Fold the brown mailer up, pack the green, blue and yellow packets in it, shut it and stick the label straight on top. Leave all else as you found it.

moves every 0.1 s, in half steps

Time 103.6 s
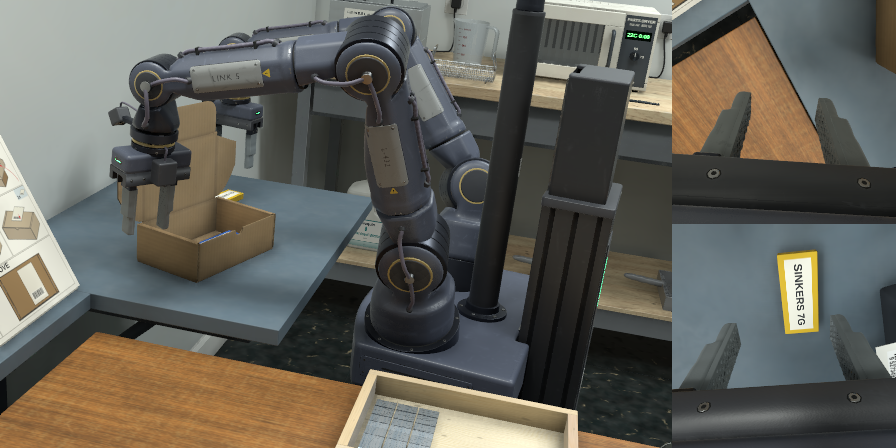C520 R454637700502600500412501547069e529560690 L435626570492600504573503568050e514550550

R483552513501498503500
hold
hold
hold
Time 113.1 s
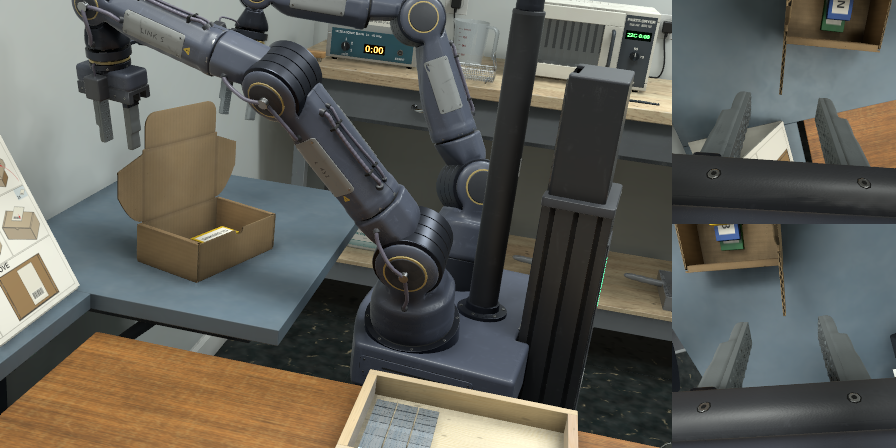C520 R459602666491599485415500553051e542551683 L418602601510598515585500447050e483563566

R501500498
hold
hold
hold
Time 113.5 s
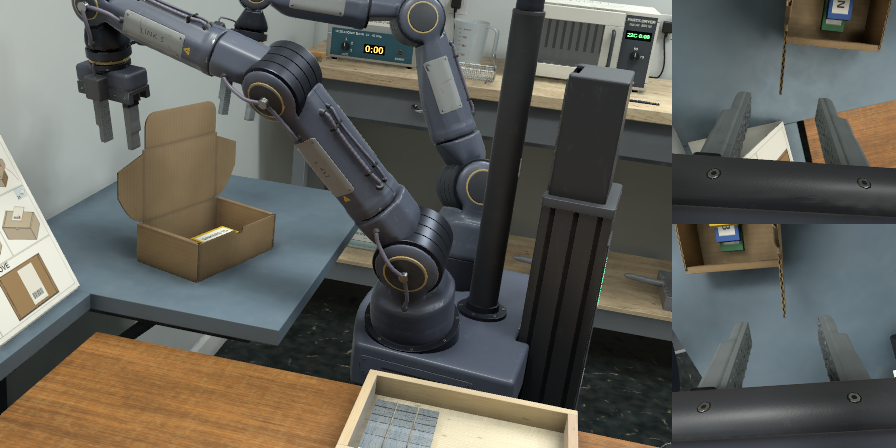C520 R458602666491599485415500553051e542551683 L418602601510598515585500447050e484563566

R499536495500500500494e497502493 L507536504500500500495
R495572490500500500482 L511572509500498500483
R494582487 L513580510
R496568491500500500467 L511566509501500503468
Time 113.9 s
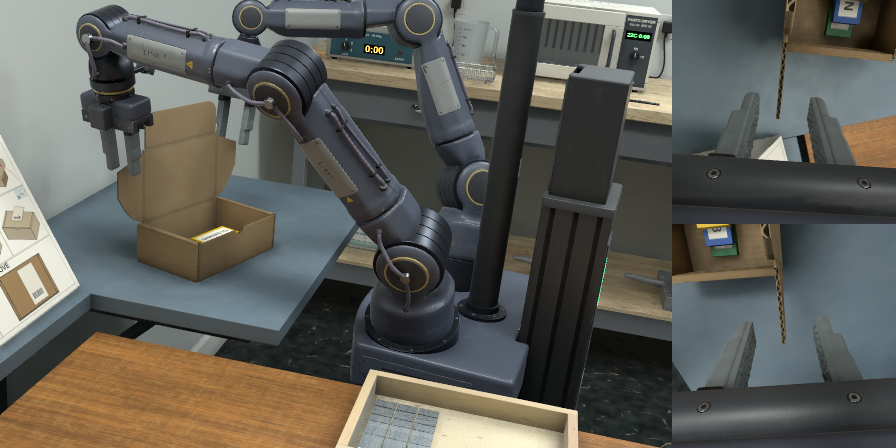C520 R457616664492599485415501553037e540551682 L420615603510598515585499447030e485562563

R498546492 L508546507
R500522496 L504522505500500500500
hold
hold
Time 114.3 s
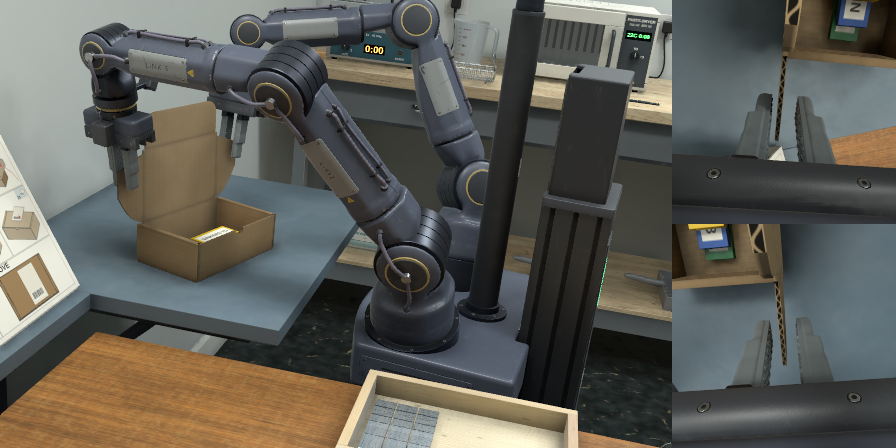C520 R457620663492599485415501553018e539552682 L420620604509598515585500447018e486562562

R502498501
R502498501499500502482 L503498499500500500482
hold
hold
hold
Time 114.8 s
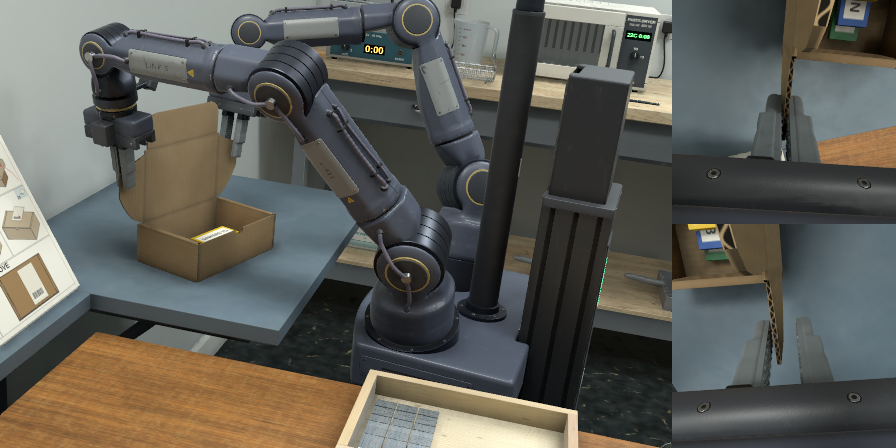C520 R457620663491598485415500553018e539552682 L420620604509598515585500447003e486562562

hold
hold
hold
hold
hold
R502498501500500500500
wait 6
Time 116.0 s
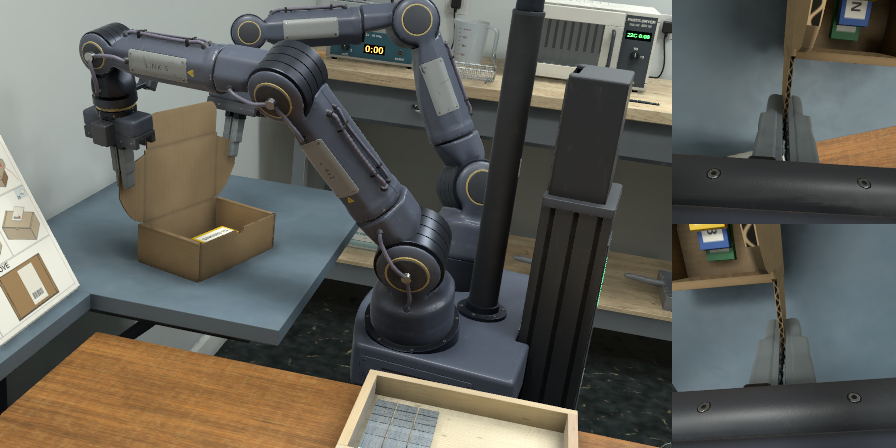C520 R457620663491598485415501552002e539552682 L420620604509598515585500447002e486562562

R509498496500524500500 L511498497500478500500
R516498489500550500500 L520498494500452500500
R521498480500574500500 L529498494499428502500
R522498471500592500500 L535498496500408500500
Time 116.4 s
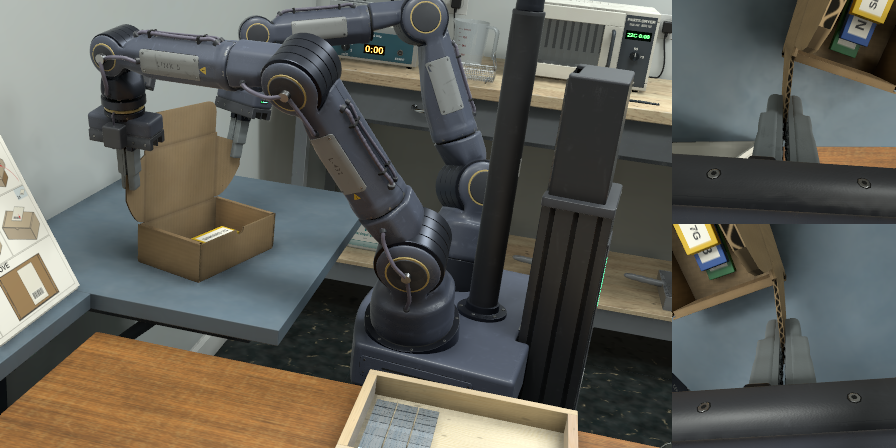C520 R459620661487598488436500576002e544549679 L423620602504598517597500476002e492558559

R518498466500602500500 L541498502500396500500
R514498462500608500500 L544498508500392500500
R507498458501608503500e507494431 L542498516502392501500
R503502457500604507500e504498425 L541502518506396506500
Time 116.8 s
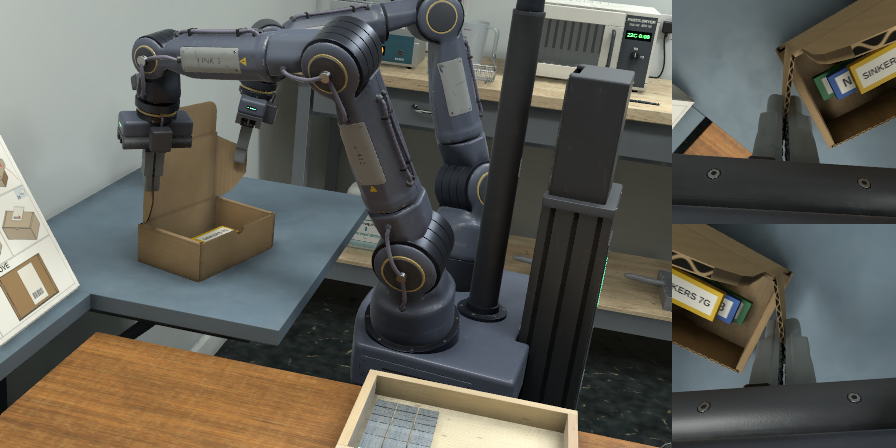C520 R462621654482598502507500600002e548547669 L431620604490598516586500551002e505551557

R502506462504588516500 L537506516512412512500
R506510466509568524500 L533510511519432519500
R512516472512546533500 L531516503524454526500
R518522478518524539500 L528522496527476533500
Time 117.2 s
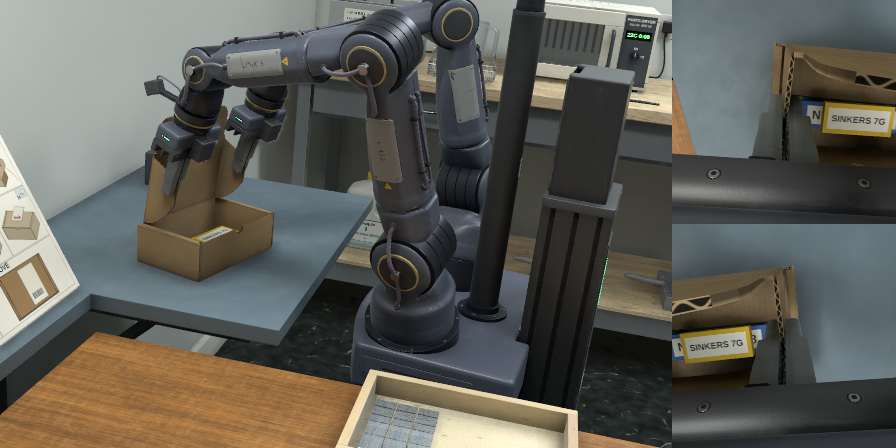C520 R463623647469593519556501583002e554546655 L438623606468593518549500587002e519548552

R522526483523508540500 L524526491528490535500
R522528487522502537500 L521528489525498536500
R518524490519500530500 L517524492519500530500
R514518492513500522500 L513518494514500520500
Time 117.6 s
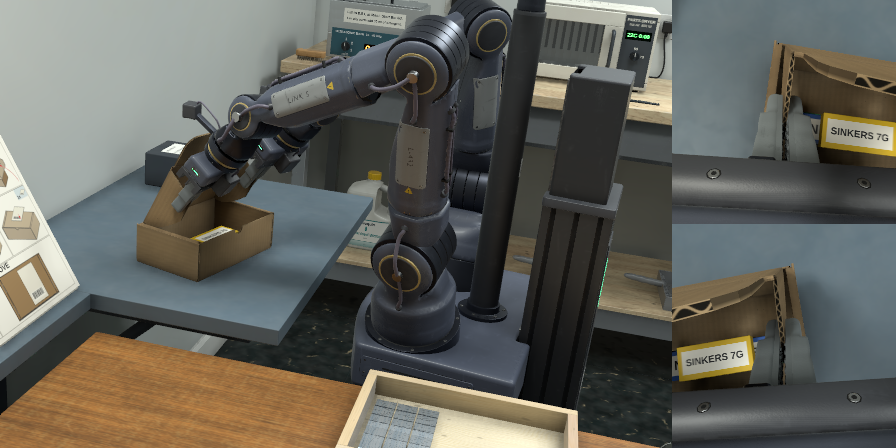C520 R467628644446577534558505581002e565547642 L442628604444576532546496589002e532548545

R507510497505500510500 L508510498506500509500
R503504499502500504500
hold
hold
L503502502499500497522
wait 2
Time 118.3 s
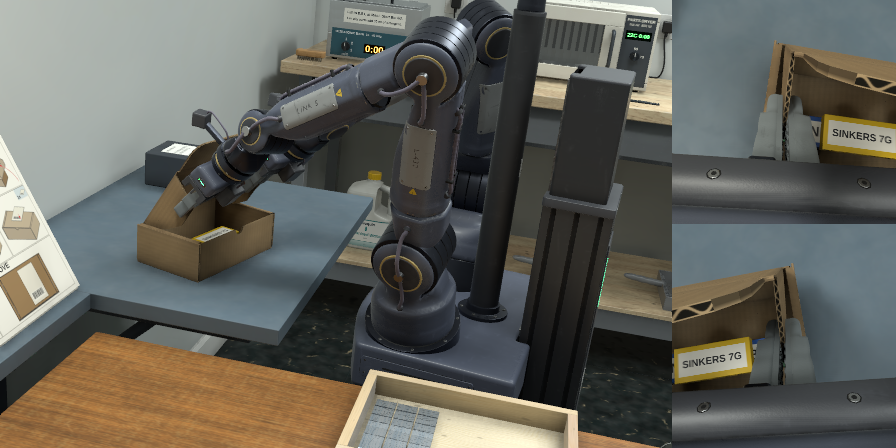C520 R467629643442573537558505581002e567548638 L443629603440572535546496589002e534548545

hold
L501500503
hold
L504494500500500500506
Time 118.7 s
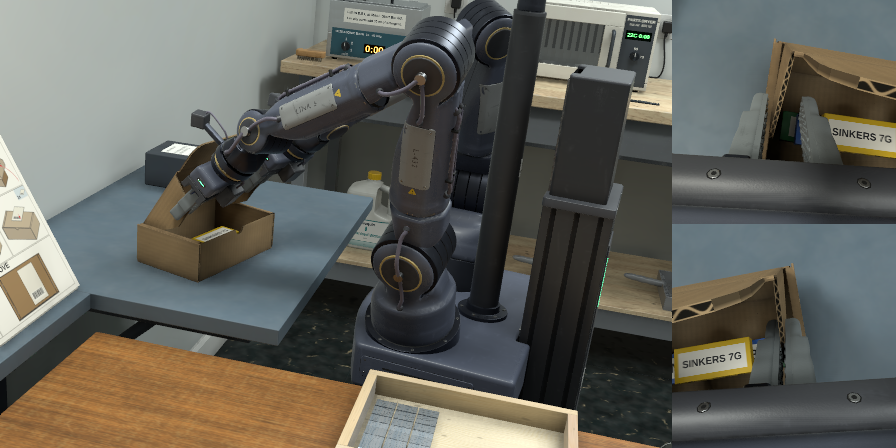C520 R467629643442573537558505581002e567548638 L443630603441573535546495589024e533548545

L518474490497504501500
L532452478496506502500
L544438466
L545434457496504500500
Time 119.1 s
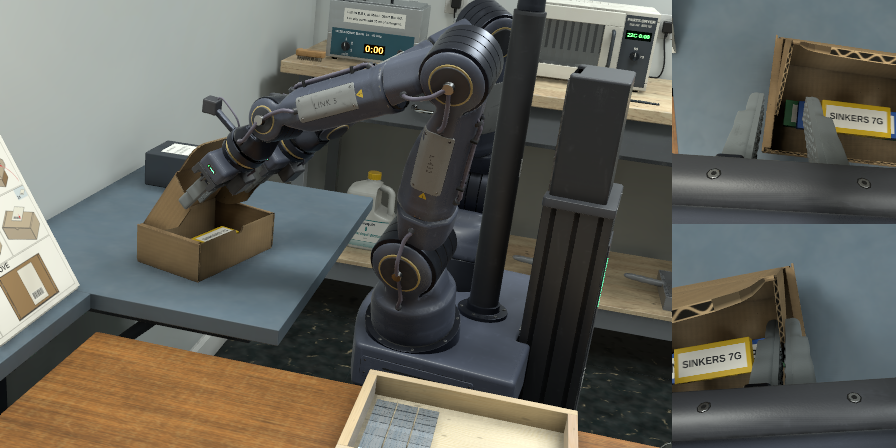C520 R467629643442573537558505581002e567548638 L449621599441573535549497587030e545550539

L521438447479520496500
L493442442462540493503
L474452461456550495500
L465462488459550498505
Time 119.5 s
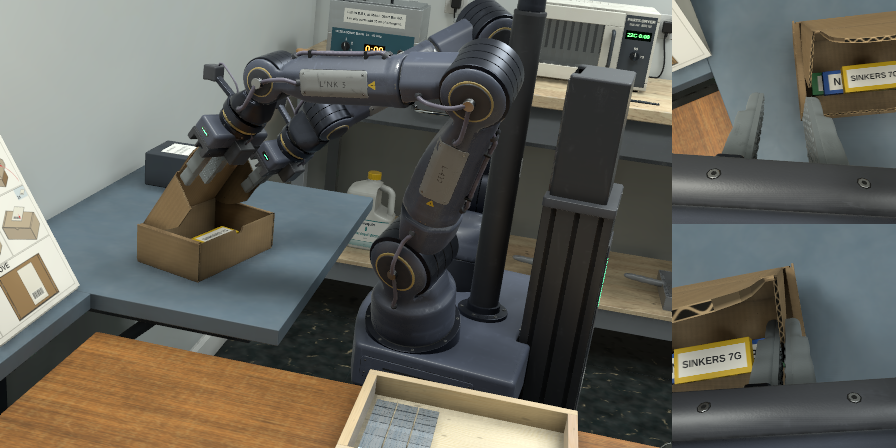C520 R467629643442573537558505581002e567548638 L449609589452582531568513572030e547552535

L463468503461548502500
L464466509461552502512
L469468521464554502500
L475472534468556502513
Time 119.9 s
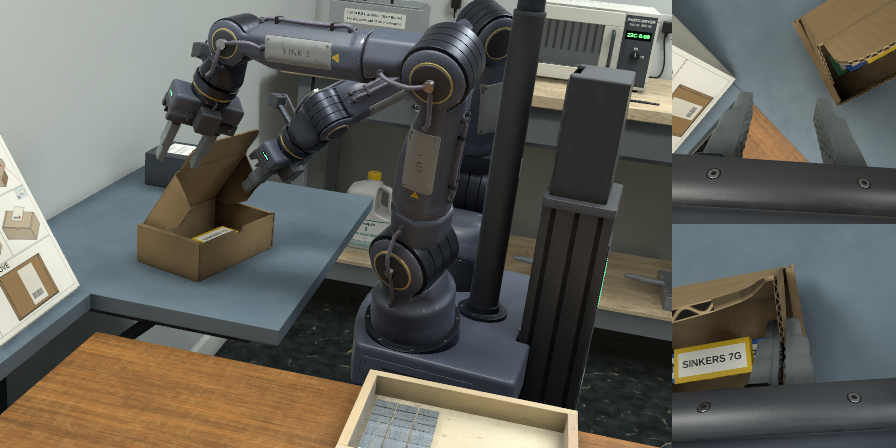C520 R467629643442573537558505581002e567548638 L442603590462589524589528537047e535548542

L477474542470558503500
L480474549470560503519
L480474586467570504500
L486478623467578504516
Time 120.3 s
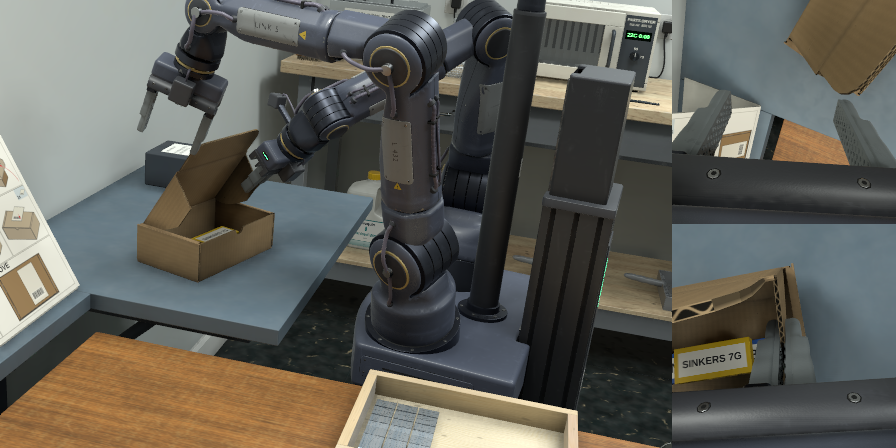C520 R467629643442573537558505581002e567548638 L437597602470594519594532486079e522547553

L514492623474566505500
L549508607488546504500
L558520578501522503500
R504498498499496497522 L537512525
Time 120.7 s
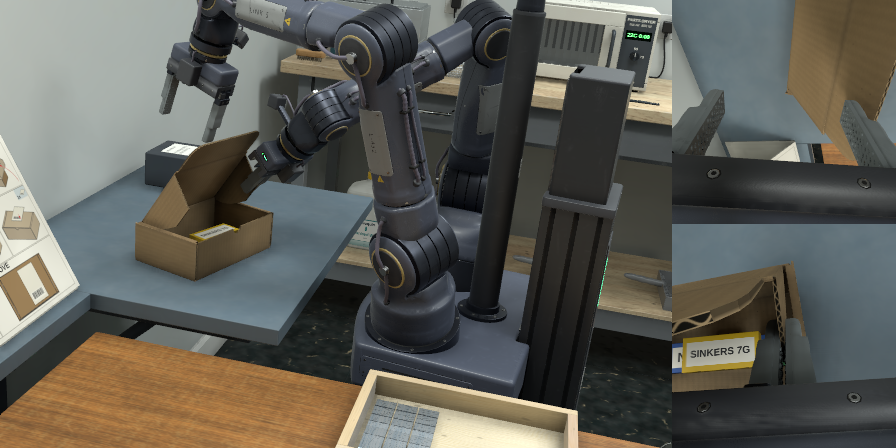C520 R467630644443573537559505580002e567548638 L442597622474595515580530449090e515547561

L522504506
R503498499 L509500501
hold
hold
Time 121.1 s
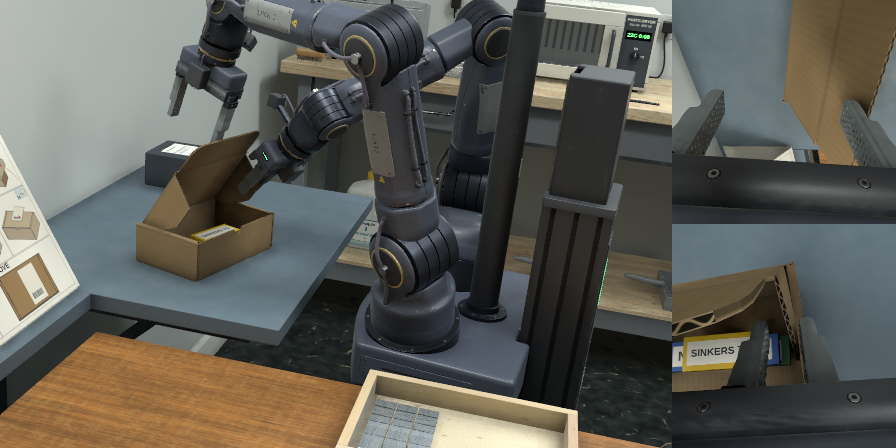C520 R467630643443573536558505581024e567548638 L444598623474595516581531450090e517546560

hold
R504494500502500501506
R519474493503498499500
R536454482504494498500
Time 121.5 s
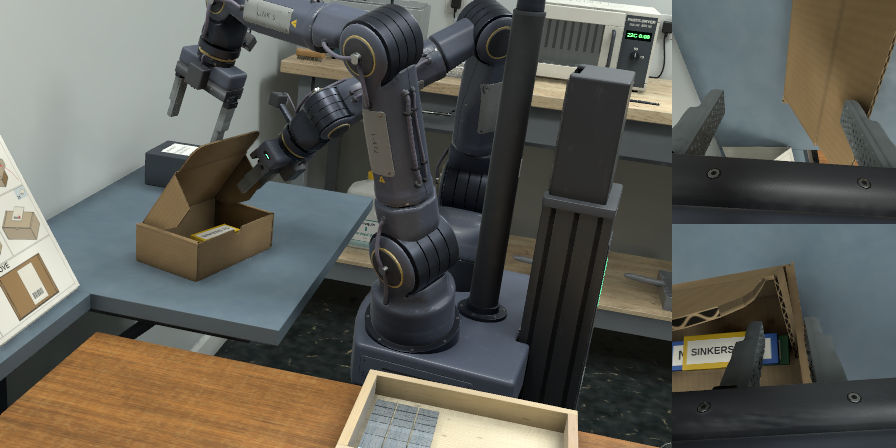C520 R469628643442573537558504582030e569547640 L444598622474595516581531450090e517546560

R553440478
R560436485501496498505
R563456524495488492500
R554484565490476485515
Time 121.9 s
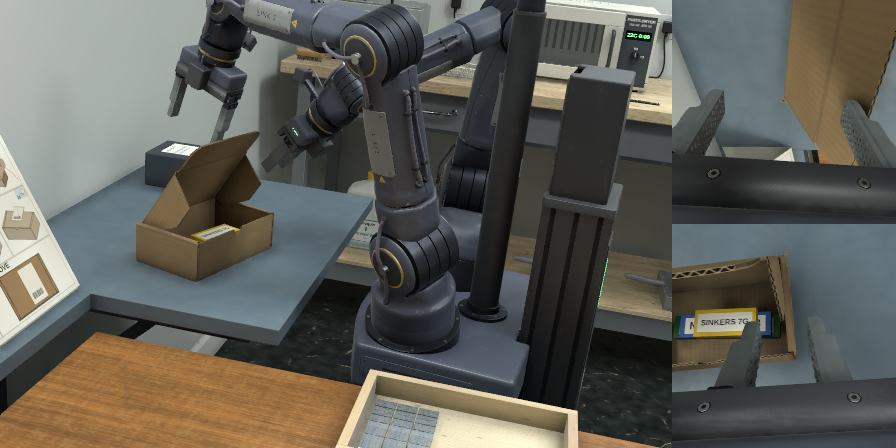C520 R480616641442575533553503585035e580543654 L444598622474595516581531450090e517546560

R521508588490462478500 L508502498
R489518592495452474500 L515508495
R474520589499450471520 L517510492
R459522576498448476500 L522514487
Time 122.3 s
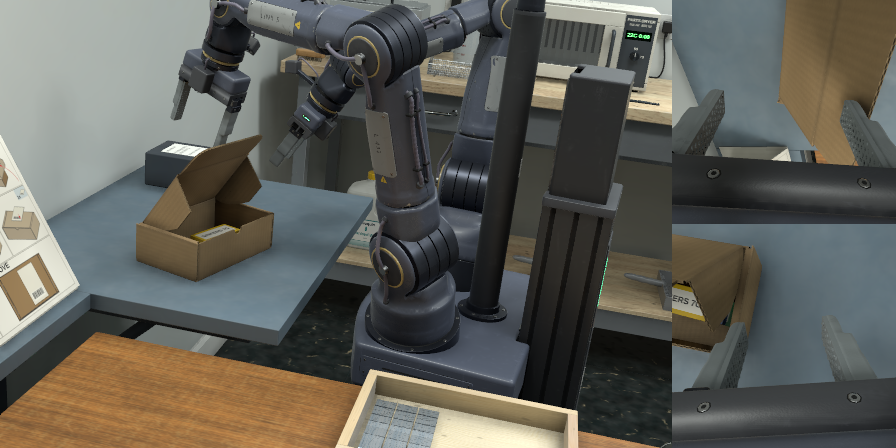C520 R480619660450586512524500597064e579543678 L446600621474595516581531450090e518546558

R444526562497446482500 L528522484
R436530552495446485500 L532526482
R430532546494442487520 L533530480
R415536532491436492500 L533538480
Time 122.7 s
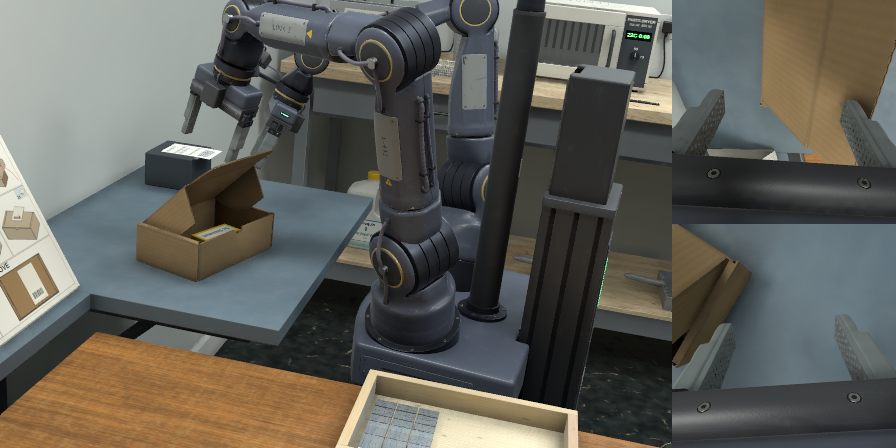C520 R466625671461592491484504599084e563544679 L452605618473595516581531450090e523546553

R402538518489430495500 L534546479
R396540505487428499510 L534552479
R397540477485424502500 L533556480
R400540453481422505500e355596522 L529560483
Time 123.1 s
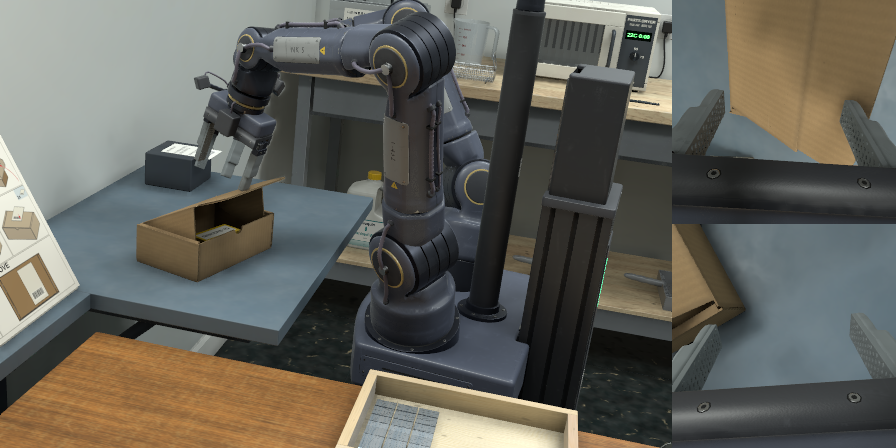C520 R445633672475590465438513577100e534555685 L459616614473595516581531450090e527547548

R412544433480432502500 L523556486
R432550416483450497500 L516546489
R444550407485464493500 L511536493
R449544403487472494500 L511544493
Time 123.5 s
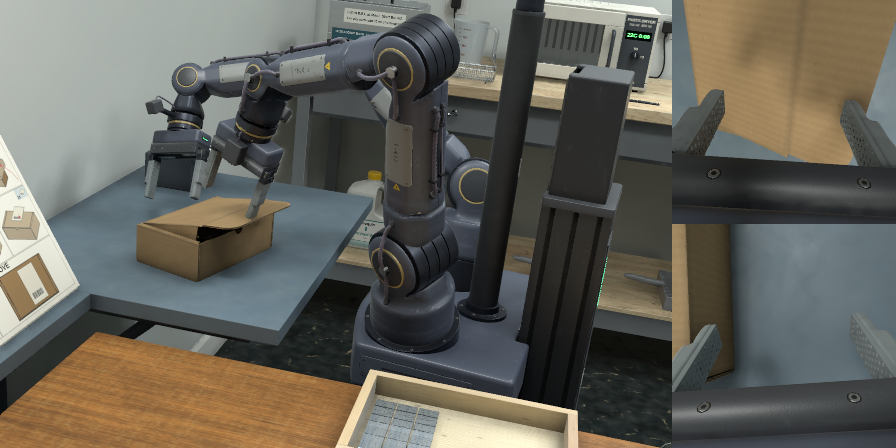C520 R429644655496584446413523544100e508578683 L462627612474595516581531450090e528547547

R452534398 L511570493498500496500
R465520404 L518576490496500495500
R484508430 L528554484500500500500
R501500461 L534528483502500504500
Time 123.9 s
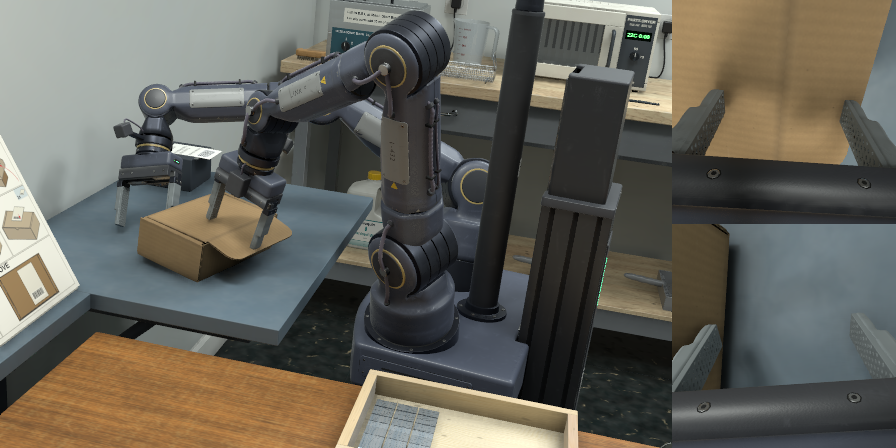C520 R421650636501583444411526537100e499591673 L465640610475596515581529450090e526547549

R507496485 L521510489
R504498498500500500500
hold
L505508499
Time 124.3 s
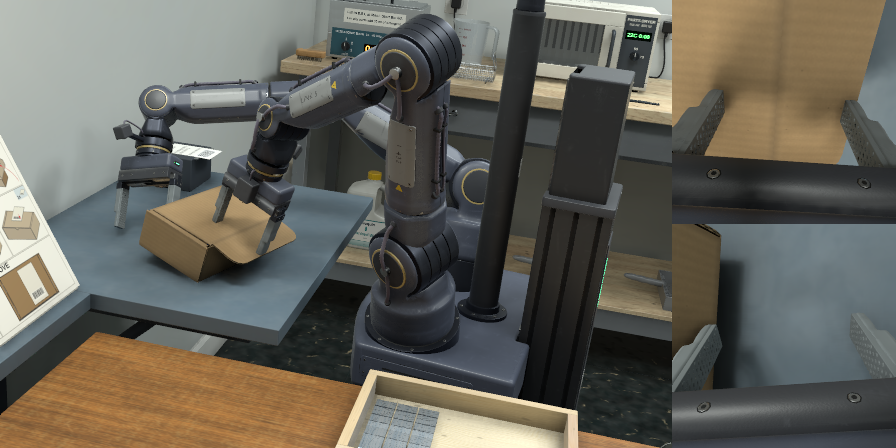C520 R422649634500583444411526538100e499591672 L467640609473595517581532450091e528547547

hold
R503498499 L504508498
L495508504497500493500
L485508510494500491495
L481510512492500490500
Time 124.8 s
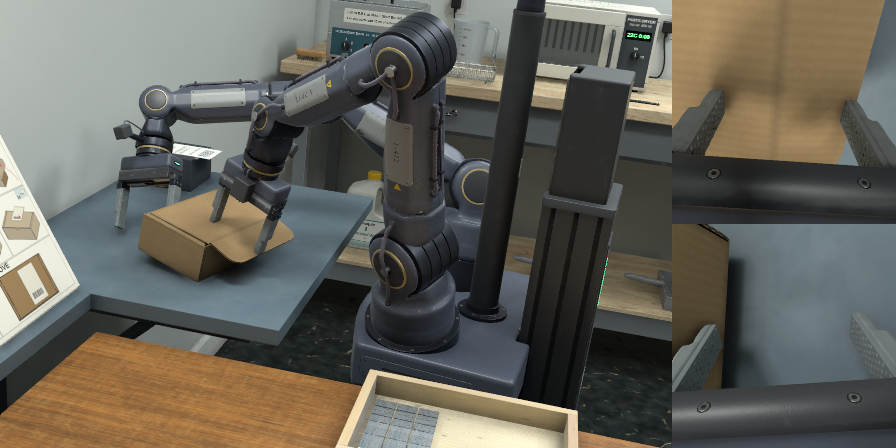C520 R422649634500583444411526538100e499591672 L466641610475596515581529450090e526547549

L485510510
L491510506503500502500
L494510506507500511510
L496510502508500514505
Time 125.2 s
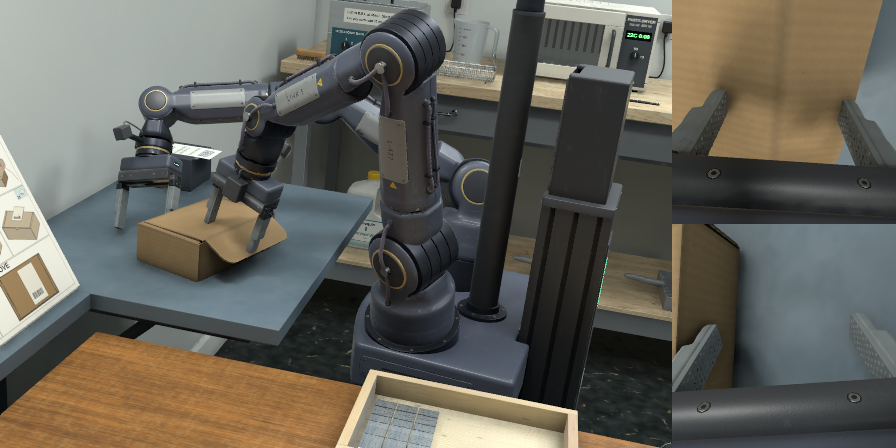C520 R422650634500583444411525538100e499591672 L463641611474595516581531450086e524547551

L498508503508500514514
L502506501504500505500
L507504497499500497515
L508500495498500496500
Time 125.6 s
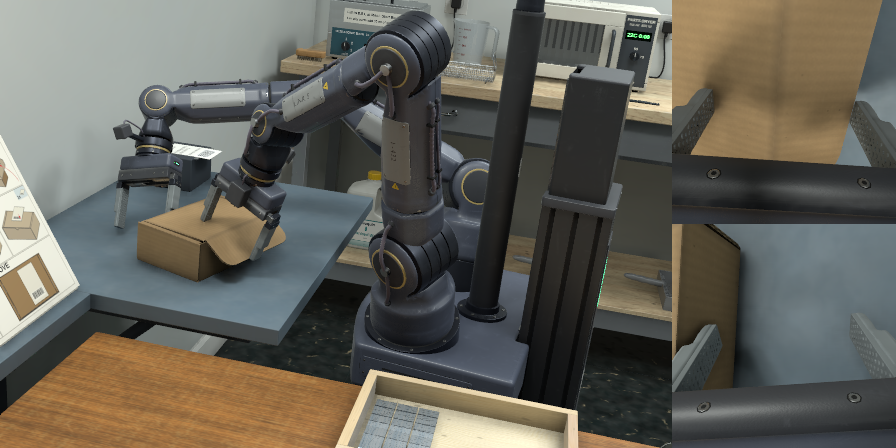C520 R422649634500583444411525538100e499590672 L463643611470594519580535451109e525547550

L509498496497500498500
L509498496498500496500
L509500496
L507500497
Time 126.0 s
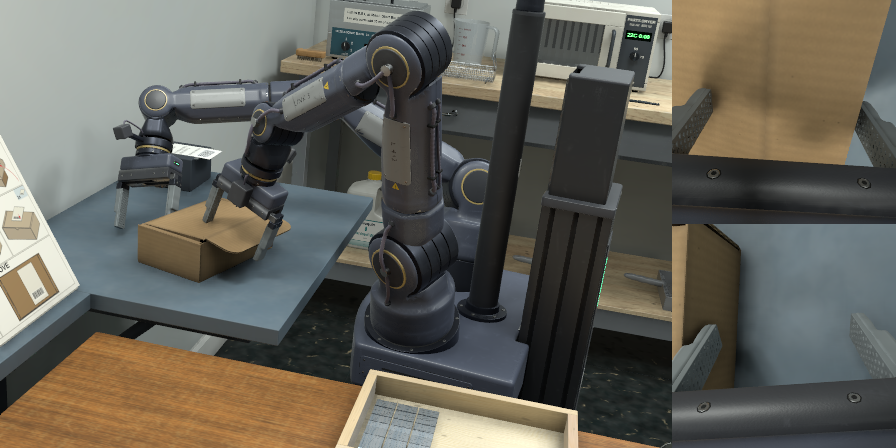C520 R422649634500583444411526538100e500590672 L465643610472594518580534451109e526547549

L505500499498500499500
hold
hold
L502492501498500496493
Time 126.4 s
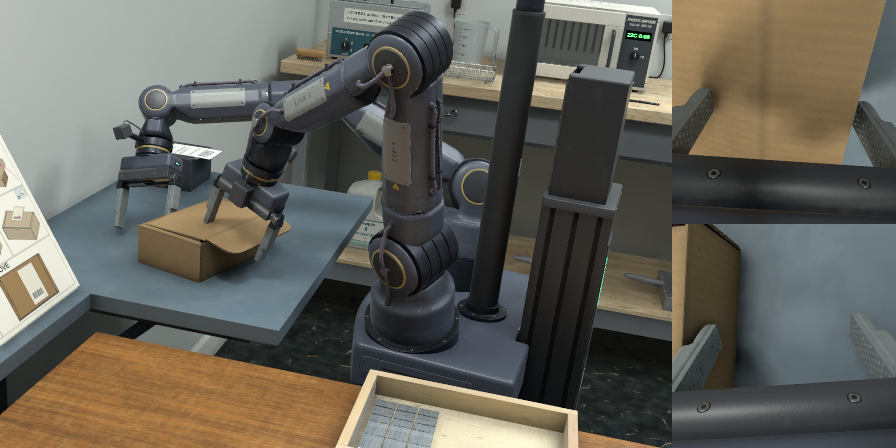C520 R422649634500583444411526538100e500590672 L465643610472594517580533451109e526547549

L499484502496500495487
L494484506500500500500
L490488508505502510482
L489486510508500514500
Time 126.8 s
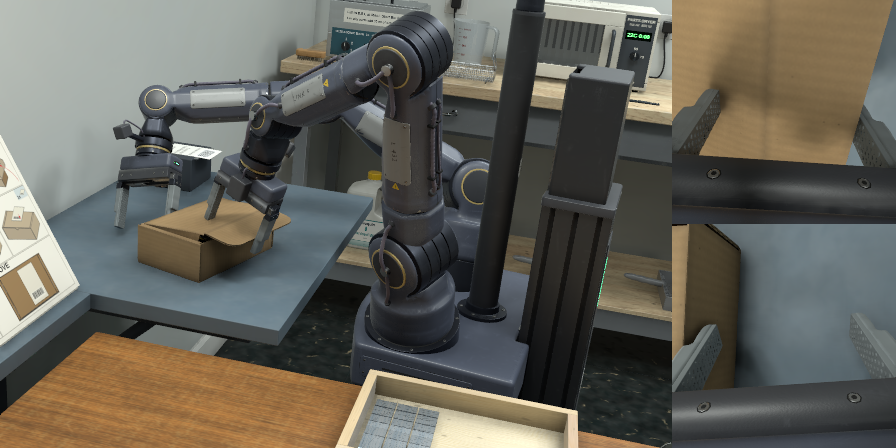C520 R422649634500583444411525538099e499590672 L464640610471594518580534450093e527547548

L484480514509500512500
L475476518507500511500
L468472522
L463478527498500499500
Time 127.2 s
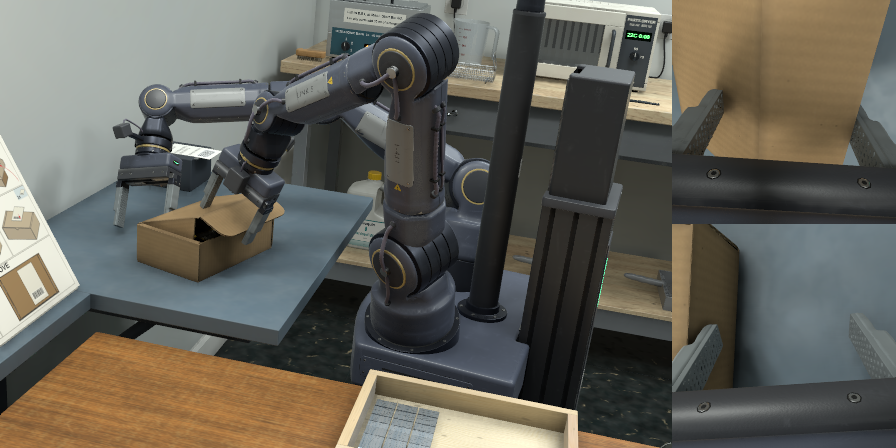C520 R421649635499583444411525538099e499591672 L460636613465591521578541452092e527547548

L459488529493500489500
L463502527486500477500
L470512522479500466500
L482518515476500459500
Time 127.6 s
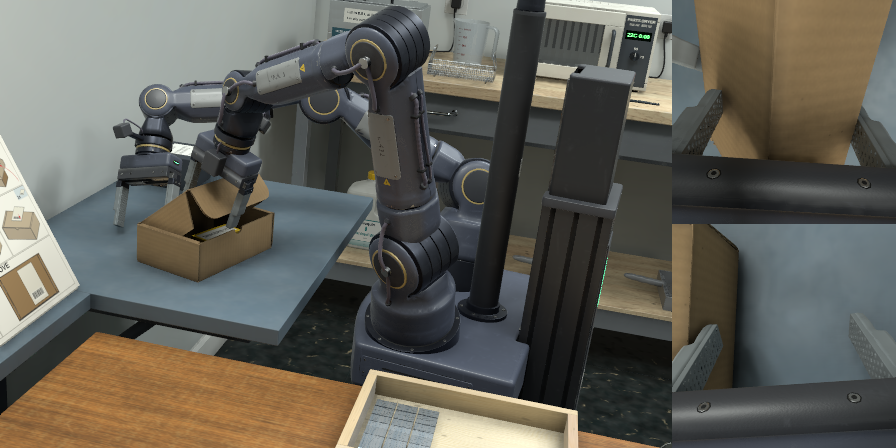C520 R421649635499583444411525538099e499591672 L452633618477596514582527449093e517547558

L493524508474500458500
L502532501474502461500e435516573
L511534497477502465500
L517532492482500475500
